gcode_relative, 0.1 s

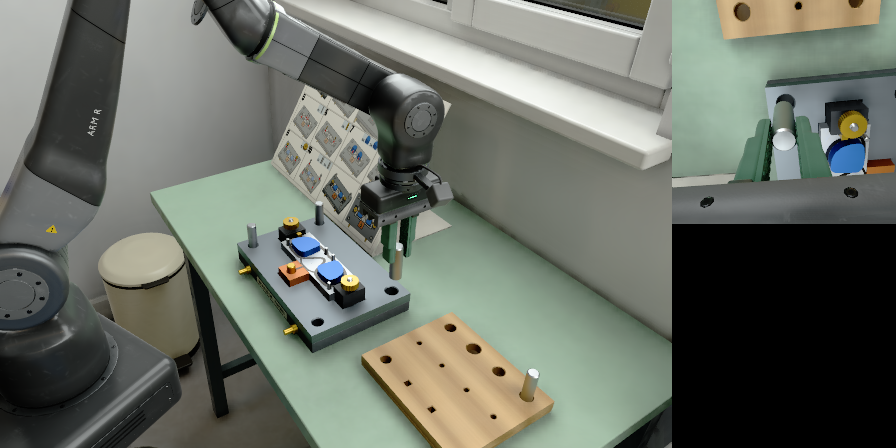R 446 -325 109, 0 0 -100, -91 42 0, 19. Camera -166 -630 611, 69 47 -56, 56 -83 0

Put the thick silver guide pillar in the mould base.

G91 G1 X0.5 Y1.9 Z-7.1 A0.0 B0.0 C0.0 S0.0
